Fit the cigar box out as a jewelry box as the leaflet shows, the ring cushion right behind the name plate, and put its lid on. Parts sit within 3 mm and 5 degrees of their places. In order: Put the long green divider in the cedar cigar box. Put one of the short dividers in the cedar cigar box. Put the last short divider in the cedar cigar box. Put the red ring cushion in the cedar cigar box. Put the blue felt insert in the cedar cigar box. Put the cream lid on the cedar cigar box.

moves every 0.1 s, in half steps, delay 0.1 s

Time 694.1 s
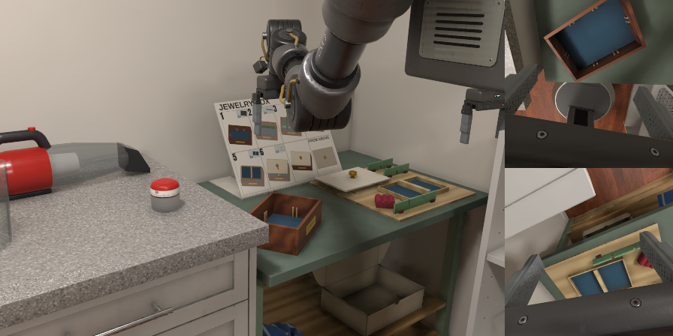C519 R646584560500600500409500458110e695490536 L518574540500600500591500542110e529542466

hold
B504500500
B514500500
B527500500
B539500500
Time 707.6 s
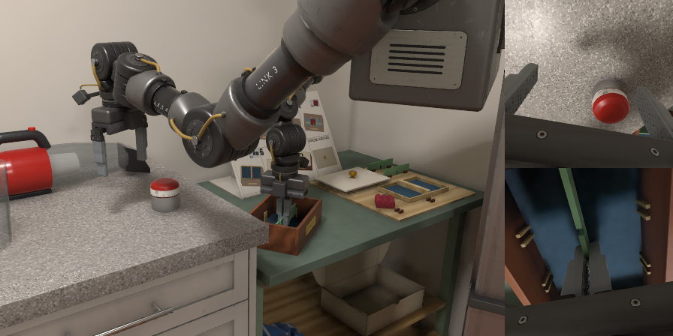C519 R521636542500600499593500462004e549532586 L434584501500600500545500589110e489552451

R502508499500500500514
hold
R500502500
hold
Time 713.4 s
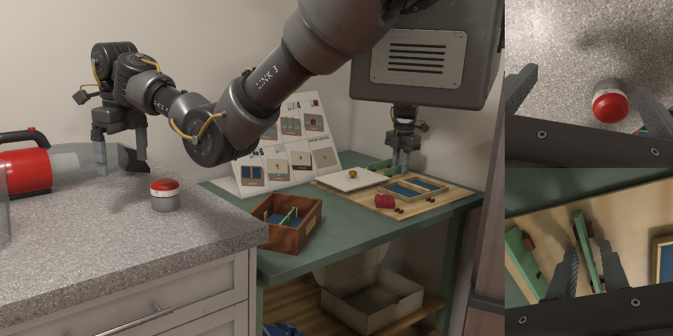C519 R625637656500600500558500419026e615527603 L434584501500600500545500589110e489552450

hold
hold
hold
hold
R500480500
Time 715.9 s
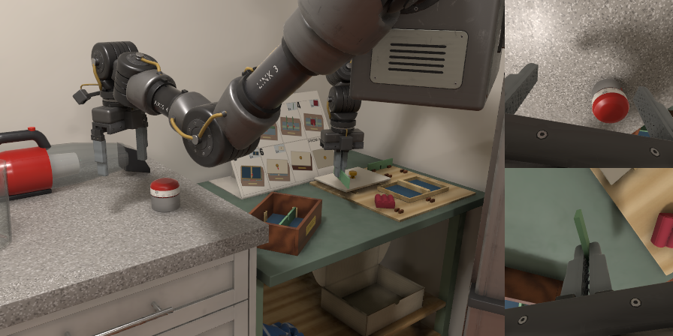C519 R557618584500600500597500525004e592509610 L434584501500600500545500589110e489552451

R406500399500454500500e365528471
R406500396500452500500e359524460
R406500396500452500500
R406498399500452500500
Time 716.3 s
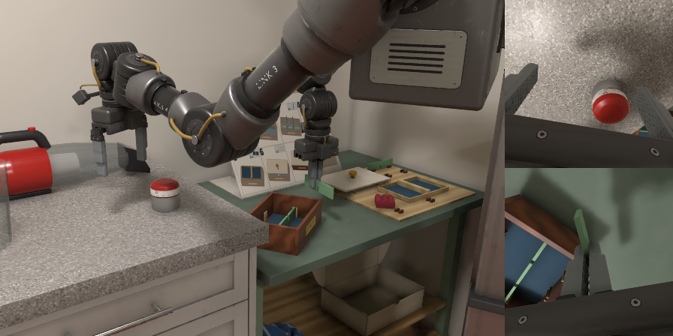C519 R538618562500600500583500556004e563515602 L434584501500600500545500589110e489552450

R410500403500454500500
R422502415500462500500
R436506431500474500500
R454510449499486503500
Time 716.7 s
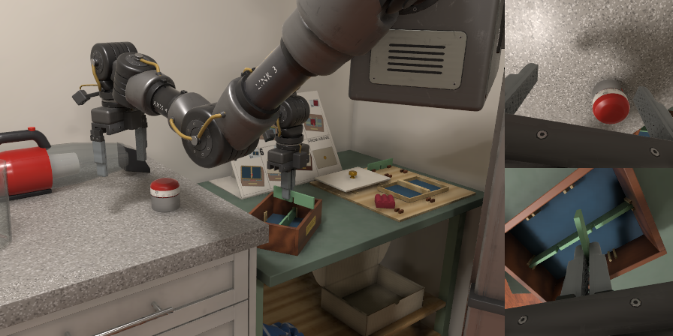C519 R520619543501600500562499578004e542518589 L434584501500600500545500589110e489552450

R468512464e463508464
R485508483
R495502494500500500500
hold
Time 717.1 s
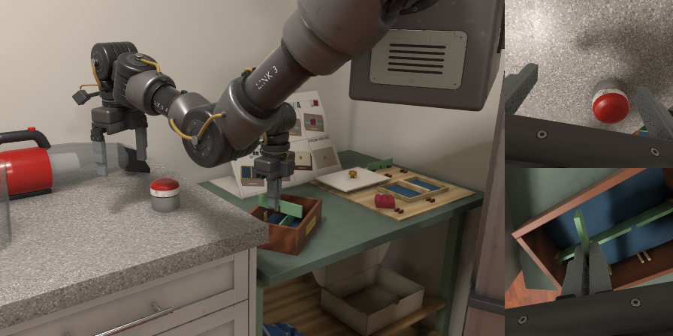C519 R514621537500600500559500581004e537519584 L434584501500600500545500589110e489552451

hold
R500502500
R500506500
R502510499500498500500
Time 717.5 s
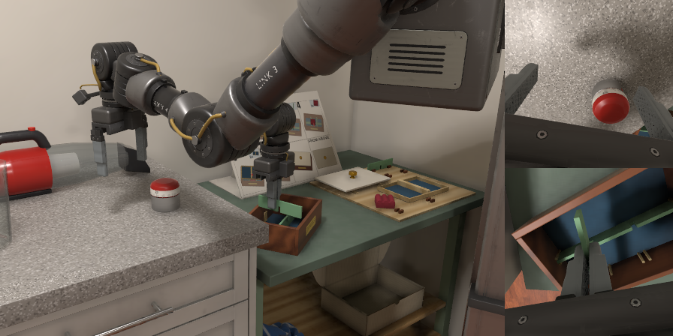C519 R514621537500600500559500581004e537520584 L434584501500600500545500589110e489552450

R502516499500492500500
R499520498500482500500
R496524497500474500500
R496524495500470500500
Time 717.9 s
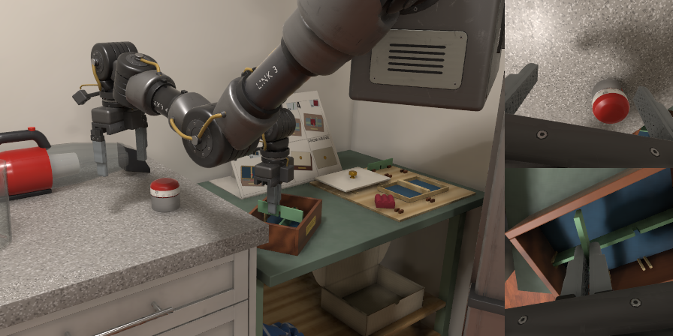C519 R514626537500600500547500588004e537522582 L434584501500600500545500589110e489552450

R498522496500474500500
R501516497500484500500
R502512499
R500510500
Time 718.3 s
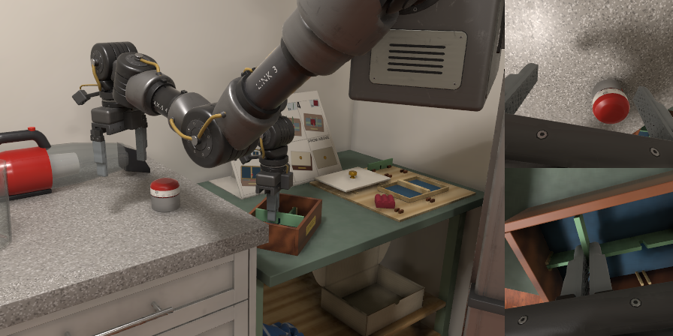C519 R514629536501600500538500592004e536524581 L434584501500600500545500589110e489552450

R500508500
R500506500
R500502500
hold
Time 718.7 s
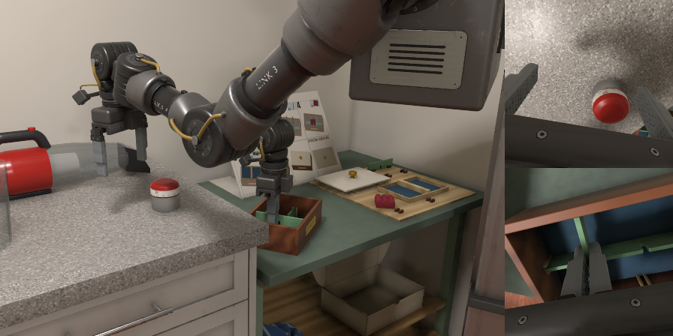C519 R514631536500600500538500592004e537525580 L434584501500600500545500589110e489552450

hold
R500512500
R500522500
R502528499
R500524500
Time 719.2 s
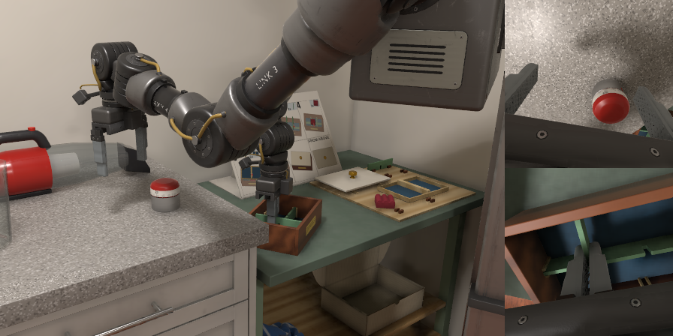C519 R514634536501600500538500592004e537527579 L434584501500600500545500589110e489552450

R500516500
R500510500500500500514
hold
hold
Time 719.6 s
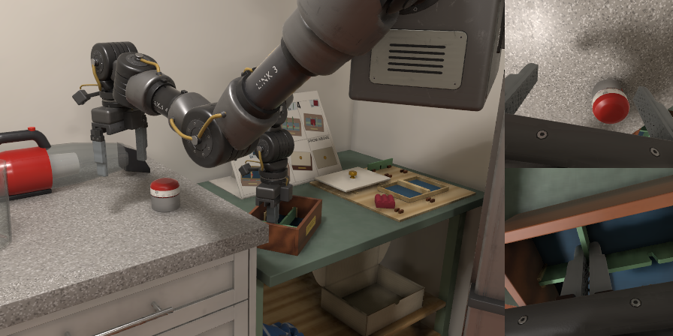C519 R514637536501600500538500592004e537529578 L434584501500600500545500589110e489552450

hold
hold
hold
R500482500
R500462500
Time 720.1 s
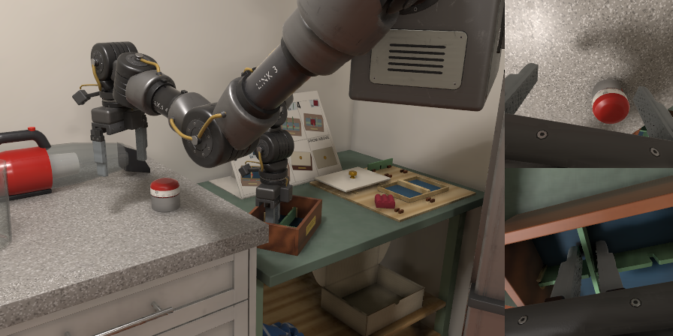C519 R514637536501600500538500592018e537528579 L434584501500600500545500589110e489552450

R500442500
R502432499500500500508
R504428503e493450519
R510434513499498498500e500450522
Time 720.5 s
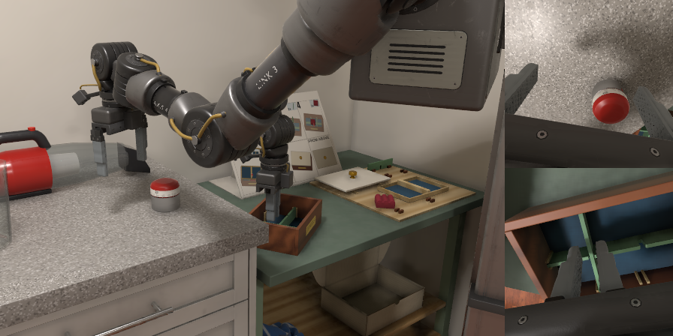C519 R514624536500600500538500592020e536519583 L434584501500600500545500589110e489552450

R532458545500490496500e526458541
R556484575501482493500
R573498598500476491500
R580500608500474491500
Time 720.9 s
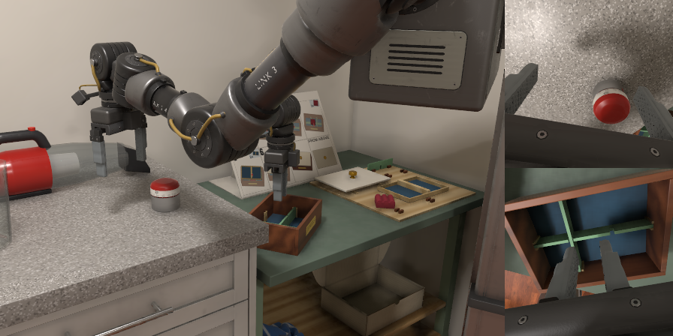C519 R522617547503600501530498595026e546512593 L434584501500600500545500589110e489552450

R582500612502474490500
R581500610502474490500e584470551
R580500608502474490500e589478544
R579498606502474490500e600490539
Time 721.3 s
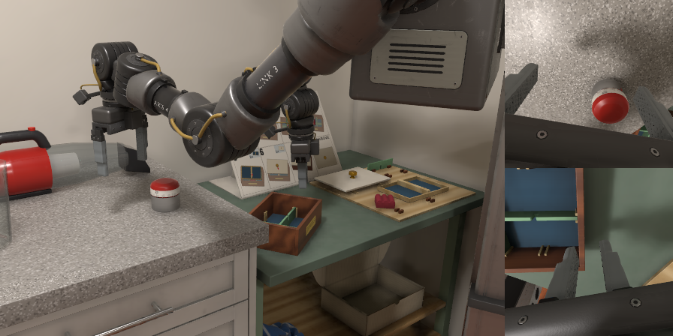C519 R541617573510599503509496600026e565507605 L434584501500600500545500589110e489552451

R581498610502474490500e597488532
R582500612500474491500e596488525
R582500612500474491500e588490518
R581500610502474490500e579486513
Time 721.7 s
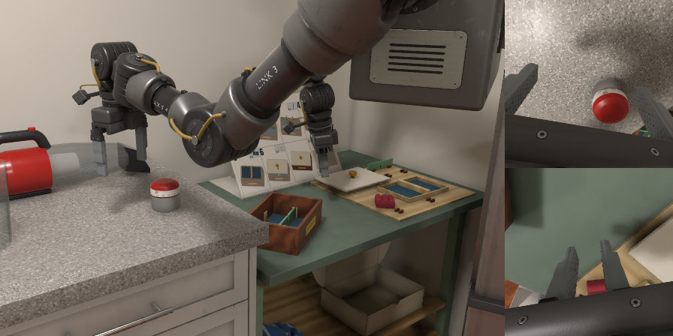C519 R555617593515599505492496600026e585505610 L434584501500600500545500589110e489552451

R581498610502474490500e566486509
R579498611502474490500e564492505
R579498611502474490500e567498501
R581500610503474492500e551498500
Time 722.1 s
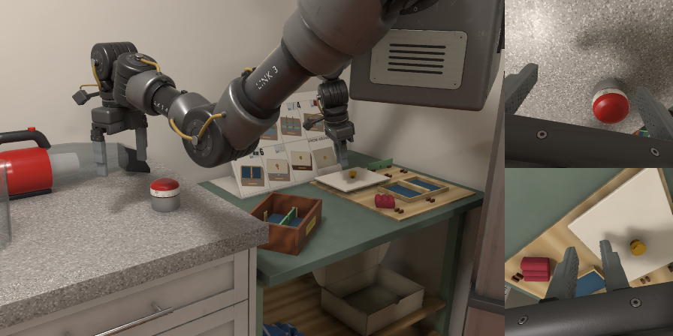C519 R574617619522597510471496596026e599503612 L434584501500600500545500589110e489552450

R579500611503474492500e546496498
R576498610502474490500e534504497
R581498610502474490500
R577498607503474492500
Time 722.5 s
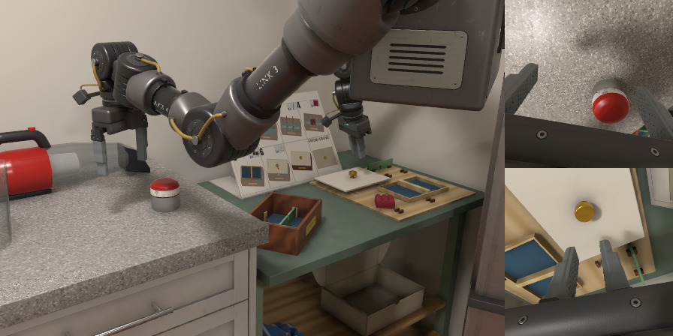C519 R591617642525596515454498589026e607503611 L434584501500600500545500589110e489552451

R573504603503476492500
R562514588501478493500
R545536567502486495500
R529552544
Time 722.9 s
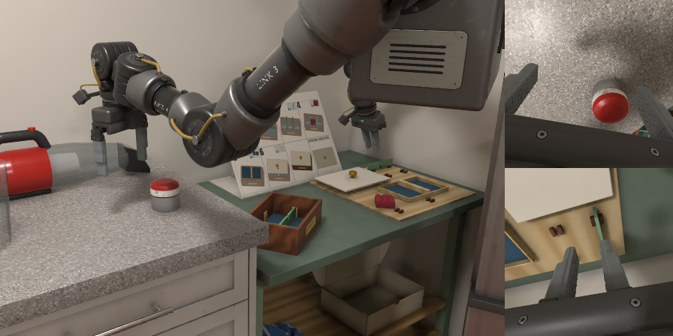C519 R604619660527594519442500582026e605509610 L434584501500600500545500589110e489552451

R516554525
R510542515
R503524507
hold
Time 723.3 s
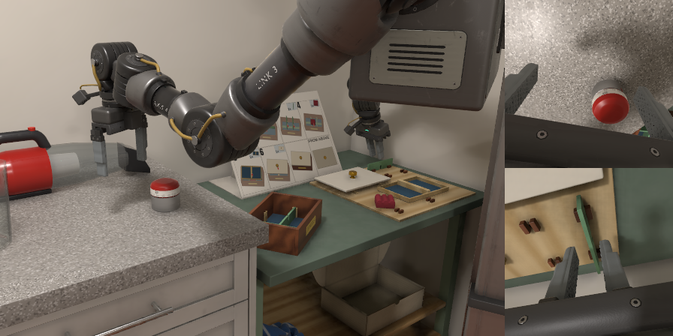C519 R607628665528594520441500581026e599519608 L434584501500600500545500589110e489552451

hold
R499500498
hold
R500510500
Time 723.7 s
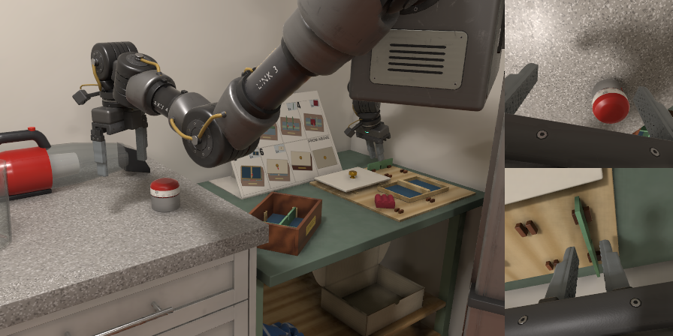C519 R607629665528594520441500581026e599519608 L434584501500600500545500589110e489552450

R502522499
R501532497
R499534498
R498530496
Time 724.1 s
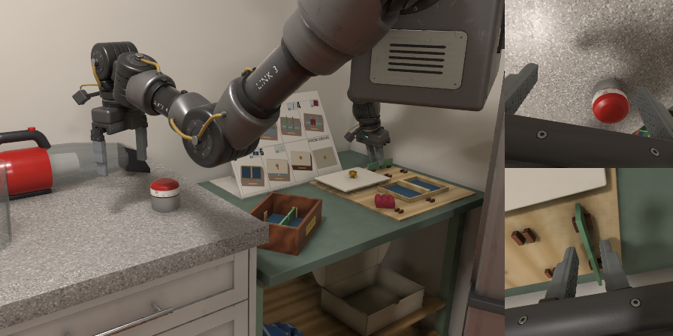C519 R607635665528594520441500581026e595526605 L434584501500600500545500589110e489552450

R499518498
hold
R500502500
hold
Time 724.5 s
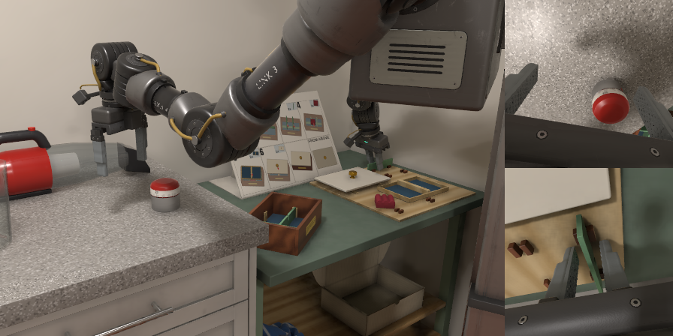C519 R607637665528594520441500581026e594530603 L434584501500600500545500589110e489552450

R500500500500500500474
hold
hold
hold
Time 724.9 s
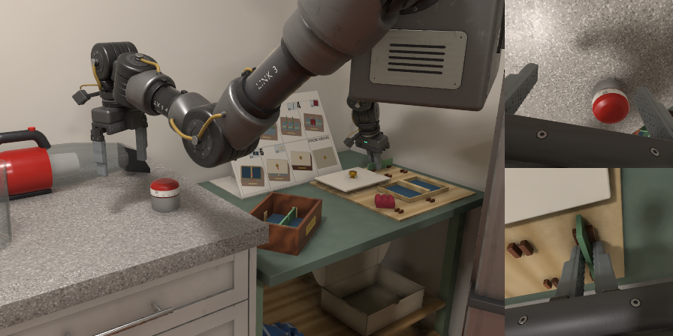C519 R607637665528594520441500581005e594530603 L434584501500600500545500589110e489552450

hold
hold
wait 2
R500482500
R500462500
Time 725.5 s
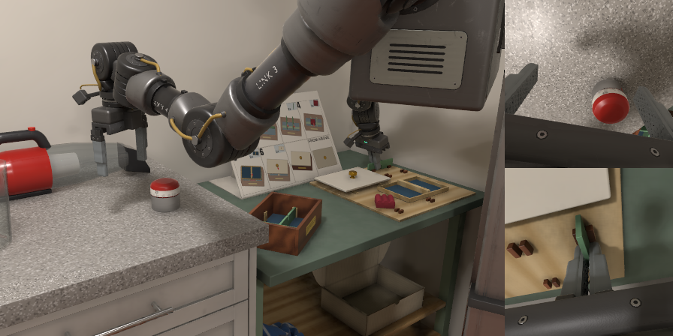C519 R607637665528594520441500581004e594528604 L434584501500600500545500589110e489552450

R499444498
R497436493
R489434481498502501500
R475444465498506501500
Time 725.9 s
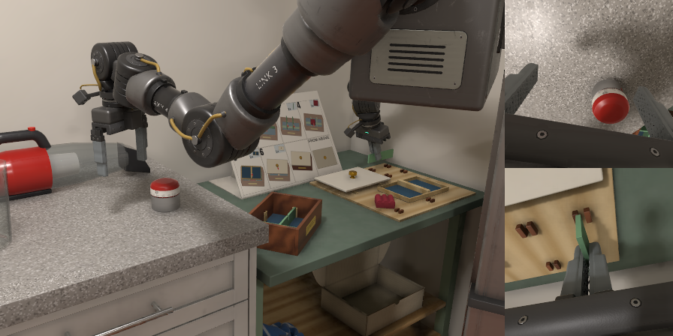C519 R607625664528594521441499581004e602513610 L434584501500600500545500589110e489552451

R454464440500514500500
R435482414499520498500
R423494397499522498500
R418498393499522498500
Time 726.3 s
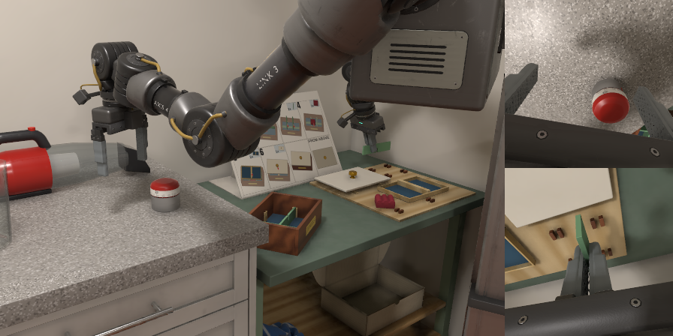C519 R594618648530594517452499588004e604506611 L434584501500600500545500589110e489552451

R415502390500522500500e456502501
R416502389498522501500
R416502389498522501500
R416500389497522499500
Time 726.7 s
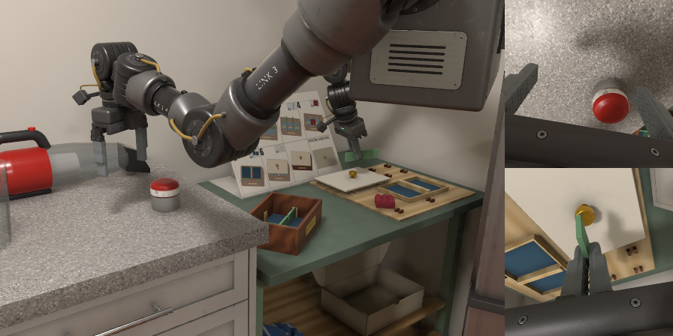C519 R579618628531594513464499593004e594507611 L434584501500600500545500589110e489552451

R417500391499522498500
R416500389499524498500
R417502391500522500500
R416502389498522501500e413518475
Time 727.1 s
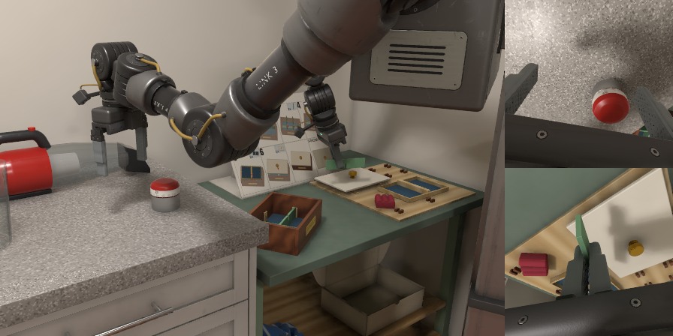C519 R559618602534594507481499598004e579512608 L434584501500600500545500589110e489552451

R416500389498522501500e401508469
R417498391500522500500e398508462
R417500391500522500500e397504456
R416500389500522500500e403510449
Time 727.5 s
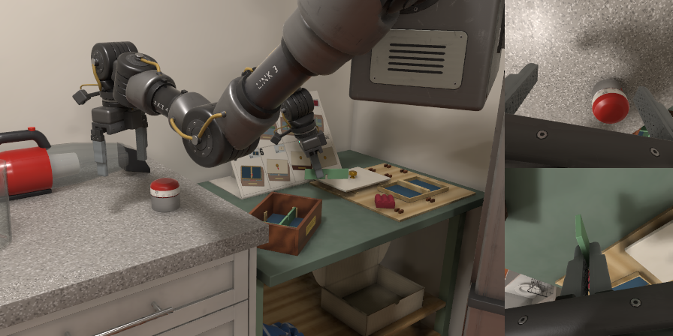C519 R544618582534594502495499600004e558514600 L434584501500600500545500589110e489552450

R418498393500522500500e412514444
R422500395498522501500e414508441
R433504410498518501500e424504443
R443506427500512500500
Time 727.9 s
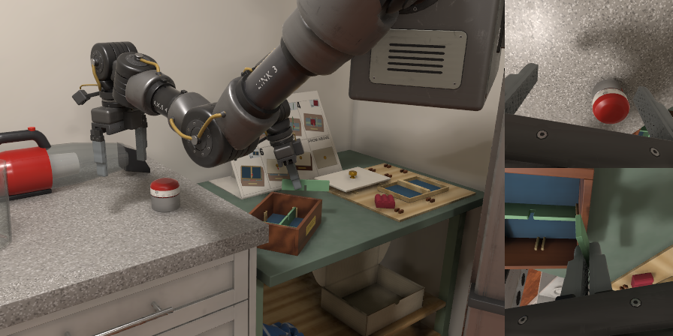C519 R526619558534594496512500599004e541516588 L434584501500600500545500589110e489552450

R460510448500506500500
R471510463
R486508480
hold
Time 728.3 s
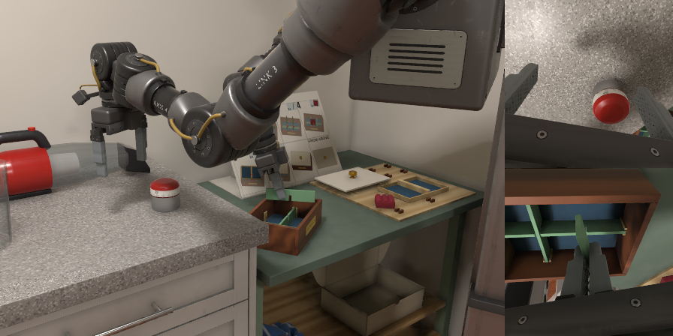C519 R520621550534594495515500599004e534518581 L434584501500600500545500589110e489552450

R500500500
hold
hold
R501502502
R501506502
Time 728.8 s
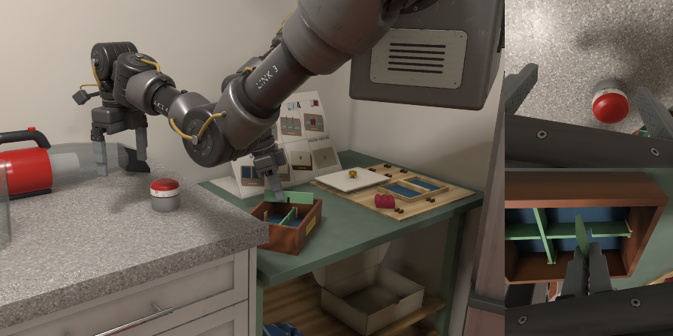C519 R519621550534594495514500599004e534518581 L434584501500600500545500589110e489552450

R501512502500504500500
R501516502500508500500
R501522502500516500500
R502524504500526500500
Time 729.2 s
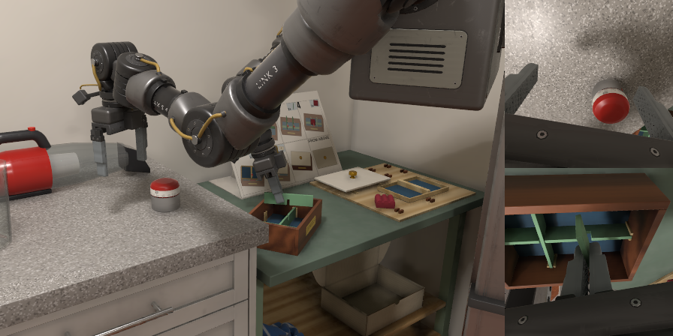C519 R520623550534594494518500598004e535521581 L434584501500600500545500589110e489552450

R500524504500530500500
R500522504500526500500
R501518502500516500500
R501512502
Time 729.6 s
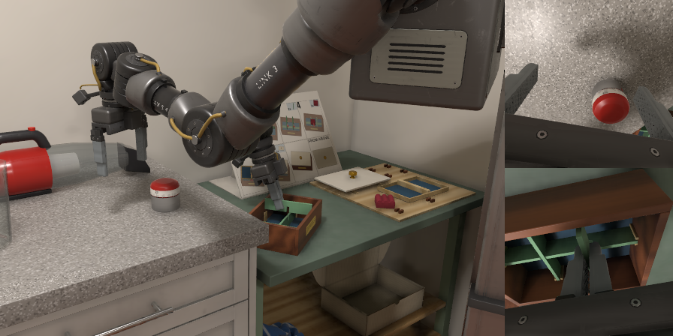C519 R520629551532594487537500593004e538524582 L434584501500600500545500589110e489552450

R500510500
R500510500
hold
hold
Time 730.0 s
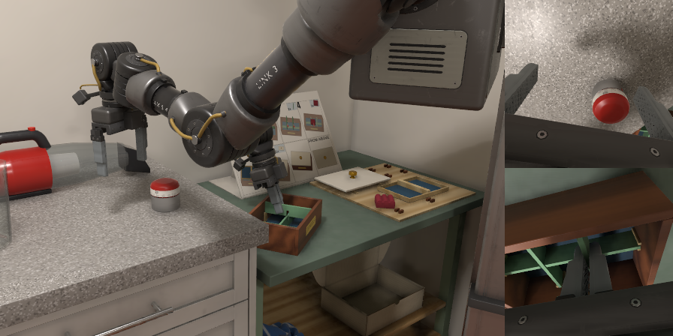C519 R520631551532594487538500593004e538526581 L434584501500600500545500589110e489552450

hold
R500510500
R500522500
R501528497
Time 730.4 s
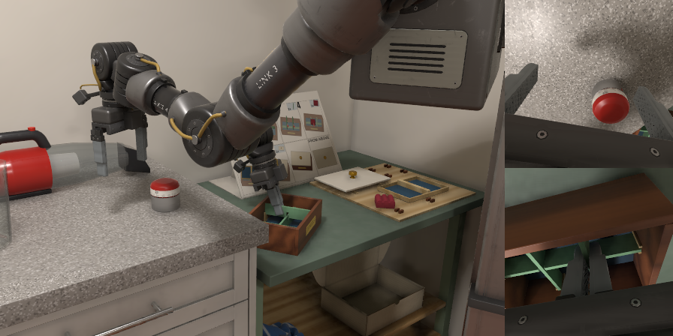C519 R520633551532594487538500593004e538527580 L434584501500600500545500589110e489552450

R501526497
R500518500
R500508500500500500514
hold
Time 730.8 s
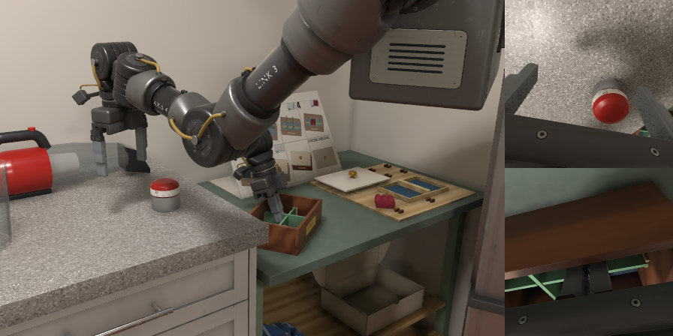C519 R520637551532594487538500593015e538530578 L434584501500600500545500589110e489552450

hold
R500500500
hold
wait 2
R500482500
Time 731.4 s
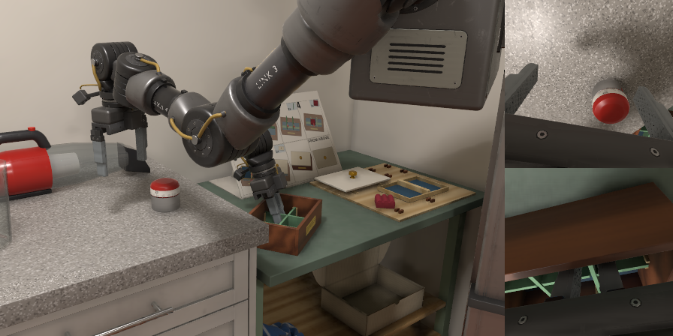C519 R520637551532594487538500593018e538530578 L434584501500600500545500589110e489552450

R500460500
R500442500
R500432500500500500540
R504428503500500500540
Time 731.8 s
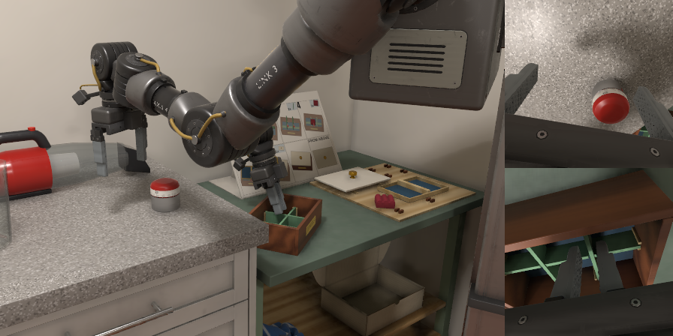C519 R520624551532594487538500593031e539523583 L434584501500600500545500589110e489552450

R512432506500500500540e509446533
R544456519500496504530e537454549
R579480536502492510500
R607496549504490514500
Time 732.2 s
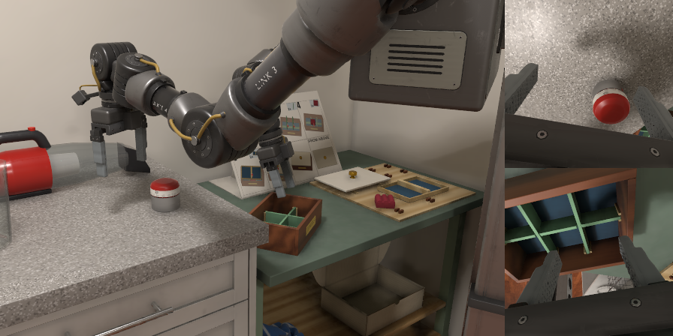C519 R531616556527596490534500594068e546515593 L434585501500600500545500589110e489552450

R617500555503488516500
R620502556503488516500
R621502554504488518500
R621500554504488518500
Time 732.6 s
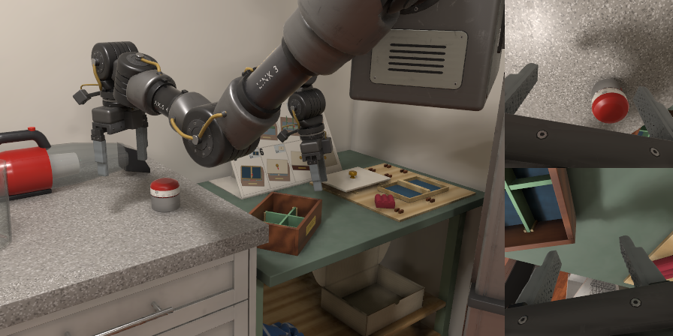C519 R553617567517598494527501596068e574512606 L434584501500600500545500589110e489552451

R621500554503488516500
R620500556505488515500
R619502554506488517500
R607508549505490515500
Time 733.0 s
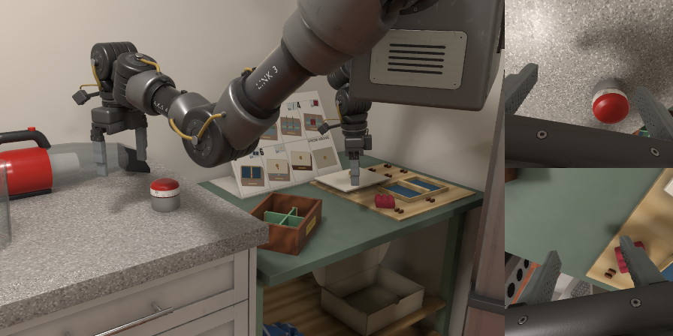C519 R580617579505600499517500599068e608507611 L434584501500600500545500589110e489552451

R590520541503492512500
R566538531502494508500
R545554521
R528554513
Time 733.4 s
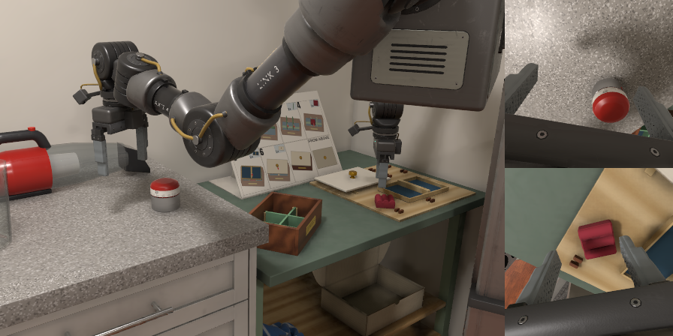C519 R592624585500600500514500599068e624504608 L434584501500600500545500589110e489552450

R518544509
R508522503
R504506500
hold
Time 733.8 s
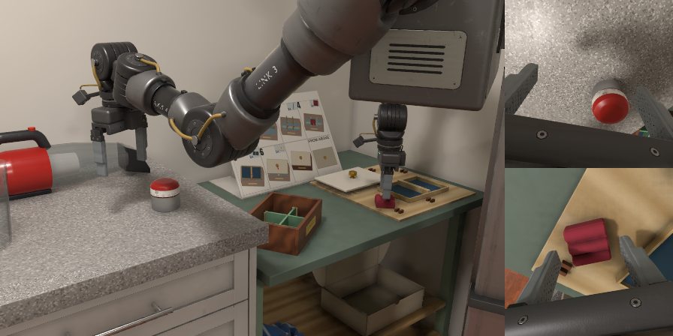C519 R595630586500600500514500599068e623507608 L434584501500600500545500589110e489552450

hold
hold
R500506500
R502512499
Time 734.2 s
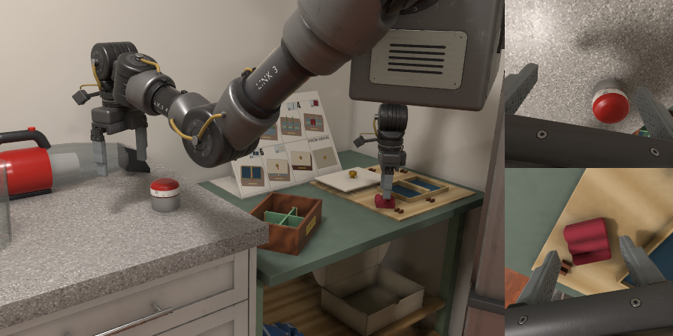C519 R595631586500600500514500599068e623507608 L434584501500600500545500589110e489552451

R503514496500498500500
R501514497
R502510499
R502506499
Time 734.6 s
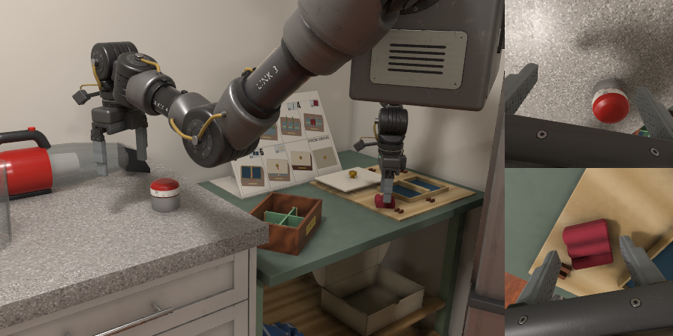C519 R595633586500600500513500599068e621509608 L434584501500600500545500589110e489552450

hold
R500502500
R500500500500500500479
hold
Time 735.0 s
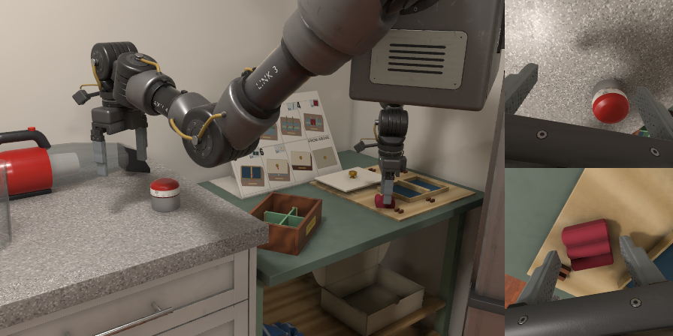C519 R596634586500600500513500599066e621510608 L434584501500600500545500589110e489552450

hold
hold
hold
hold
R500482500
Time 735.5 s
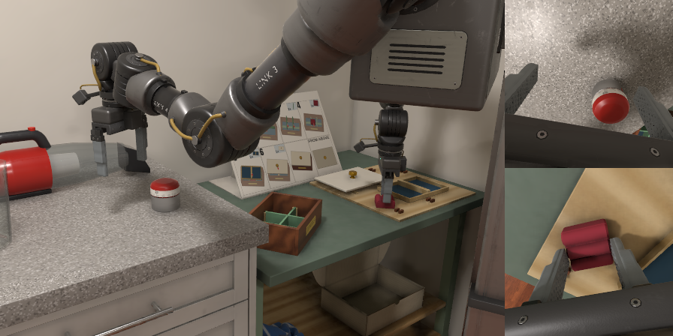C519 R595634586500600500513500599049e621510608 L434584501500600500545500589110e489552450

R500464500
R499448498
R496440495
R486438489
